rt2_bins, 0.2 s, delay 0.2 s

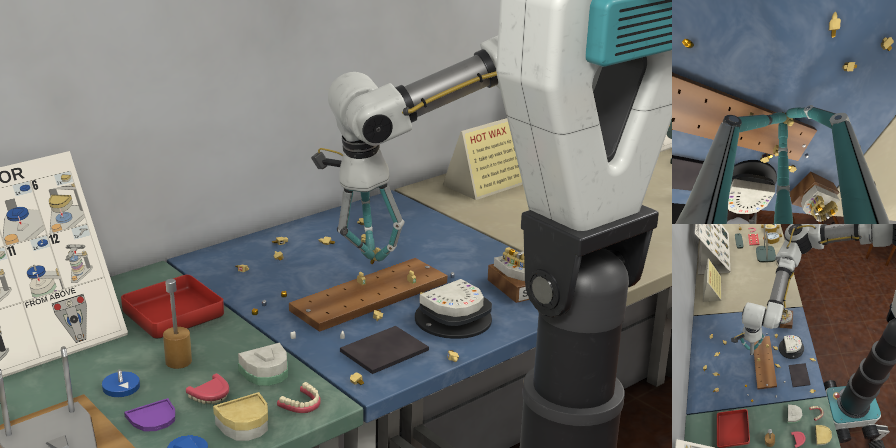R 577 -127 48, 7 -16 -98, -5 -99 16, 5, tips 0 -2 198, 12 5 199, -12 5 199. Base. Camera -753 878 869, 74 -52 -42, -58 -82 -1

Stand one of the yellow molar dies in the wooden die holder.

0 125 122 125 112 130 128 255 128 128 128 128 128 128 128 128 128 128 128 128
